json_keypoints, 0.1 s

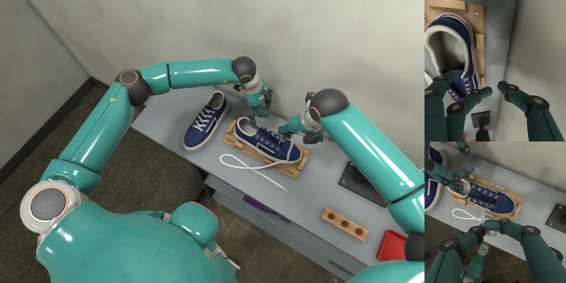R 511 -97 1011, 13 17 -98, 44 -89 -10, 15, tips 0 -17 146, 12 -8 133, -12 38 146. L 611 37 922, 23 -27 -93, 97 2 23, 37, tips 0 12 145, 12 -72 147, -12 -12 146. Base. Camera 144 -131 1693, 31 31 -90, 54 -84 -10
{"right": {"points": [495.6, -118.1, 1128.5, 503.4, -81.8, 1013.1, 518.5, -112.8, 1009.6], "thumb": [0.0, -16.7, 145.7], "index": [11.5, -7.9, 133.1], "middle": [-11.5, 37.9, 146.4]}, "left": {"points": [583.8, 70.0, 1033.7, 639.0, 37.7, 928.2, 583.4, 36.6, 914.9], "thumb": [0.0, 12.3, 145.3], "index": [11.5, -72.2, 146.7], "middle": [-11.5, -11.7, 146.3]}, "base": [0.0, 0.0, 0.000]}

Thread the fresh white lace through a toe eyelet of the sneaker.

{"right": {"points": [495.6, -118.1, 1128.6, 503.7, -82.4, 1013.1, 518.2, -112.1, 1009.7], "thumb": [0.0, -15.3, 145.2], "index": [11.5, -7.4, 133.3], "middle": [-11.5, 38.0, 146.7]}, "left": {"points": [583.8, 70.0, 1033.7, 638.7, 37.7, 928.1, 583.7, 36.6, 915.0], "thumb": [0.0, 12.1, 145.2], "index": [11.5, -71.6, 146.8], "middle": [-11.5, -11.6, 146.4]}}
